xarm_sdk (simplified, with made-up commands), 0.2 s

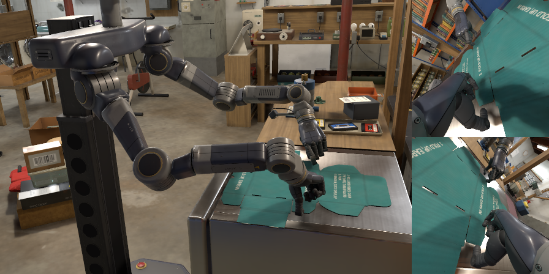R 649 -181 854, 21 0 -98, 24 97 5, 31, tips 16 15 108, 16 79 108, 6 44 74, -10 41 66, -22 39 60. L 648 119 854, 21 0 -98, -25 97 -5, 31, tips 16 -15 108, 16 -79 108, 6 -44 74, -10 -40 66, -22 -39 59. Base. Camera 693 -1168 1438, -28 89 -36, 96 29 -5
right.set_servo_cartesian([649.3, -181.0, 854.0, 176.8, 12.0, 165.2])
right.set_gripper_position(274)
right.move_thumb(16.0, 15.2, 107.7)
right.move_index(15.7, 78.6, 108.2)
right.move_middle(5.9, 43.7, 74.2)
right.move_ring(-9.6, 40.6, 66.1)
right.move_little(-21.7, 39.1, 59.7)
left.set_servo_cartesian([648.0, 118.7, 854.0, -176.8, 12.0, -164.7])
left.set_gripper_position(272)
left.move_thumb(15.6, -15.3, 107.7)
left.move_index(15.8, -78.5, 107.9)
left.move_middle(6.0, -43.7, 74.5)
left.move_ring(-9.6, -40.3, 66.0)
left.move_little(-21.5, -38.9, 59.4)
base.move(0.0, 0.0, 0.0)

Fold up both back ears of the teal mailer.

right.set_servo_cartesian([648.9, -181.2, 851.3, 176.8, 12.0, 165.2])
right.set_gripper_position(275)
right.move_thumb(16.0, 15.3, 107.1)
right.move_index(15.4, 78.5, 108.5)
right.move_middle(5.9, 43.7, 74.0)
right.move_ring(-9.7, 40.8, 66.2)
right.move_little(-21.4, 38.4, 59.8)
left.set_servo_cartesian([648.3, 118.5, 851.2, -176.8, 12.0, -164.7])
left.set_gripper_position(274)
left.move_thumb(15.6, -15.0, 107.4)
left.move_index(15.8, -78.7, 107.9)
left.move_middle(6.0, -43.7, 74.6)
left.move_ring(-9.7, -40.3, 66.3)
left.move_little(-21.0, -38.9, 59.4)
